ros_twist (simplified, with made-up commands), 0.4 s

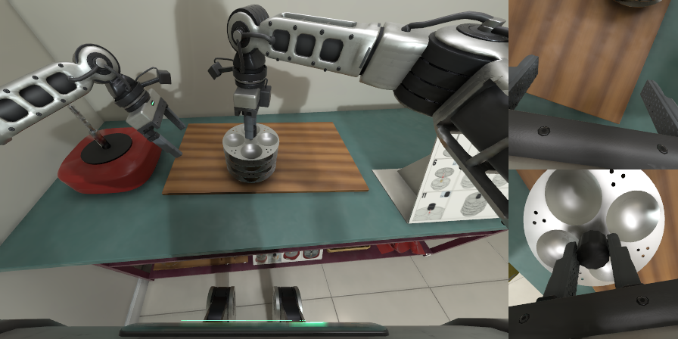R 490 8 175, 0 0 -100, 98 -19 0, 31. L 492 212 145, 7 -41 -91, -98 -18 0, 110. Base. Head 0 50. Camera 117 0 453, 64 0 -77, 0 -100 0

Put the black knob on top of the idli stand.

right_twist: {linear: {x: 0.001, y: 0.001, z: -0.022}, angular: {x: 0.00, y: 0.00, z: 0.00}}
right_gripper: {position: 0.000}
left_twist: {linear: {x: 0.000, y: 0.000, z: 0.000}, angular: {x: 0.00, y: 0.00, z: 0.00}}
left_gripper: {position: 0.110}
cmd_vel: {linear: {x: 0.000, y: 0.000}, angular: {z: 0.000}}
head: {pan: 0.00, tilt: 0.00}
